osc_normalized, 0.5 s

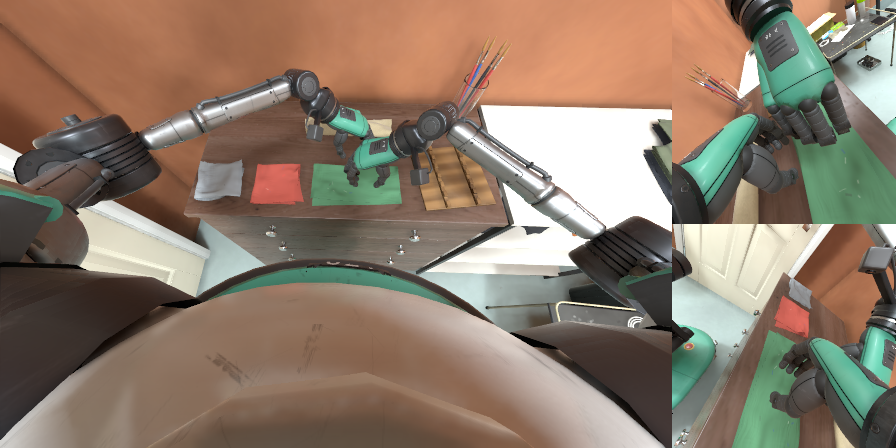R 390 -38 233, 0 -4 -100, 8 100 -4, 38, tips 15 21 124, 21 74 125, 4 74 125, -12 74 122, -27 75 109. L 479 2 231, 0 -4 -100, -19 98 -4, 38, tips 15 -20 124, 21 -73 125, 4 -73 125, -13 -74 122, -27 -76 110. Base. Head 6 66. Camera 72 6 719, 38 4 -93, 10 -100 0

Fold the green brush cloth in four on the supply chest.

[-0.005, 0.087, -0.184, -0.016, 0.003, 0.223, 0.22, 0.000, 0.000, 0.000, 0.000, 0.000, 0.000, 0.000, 0.000, 0.000, 0.000, 0.000, 0.000, 0.000, 0.000, 0.000, -0.006, -0.104, -0.180, -0.018, -0.010, -0.186, 0.21, 0.000, 0.000, 0.000, 0.000, 0.000, 0.000, 0.000, 0.000, 0.000, 0.000, 0.000, 0.000, 0.000, 0.000, 0.000, 0.000, 0.000, 0.000, 0.000, 0.000]
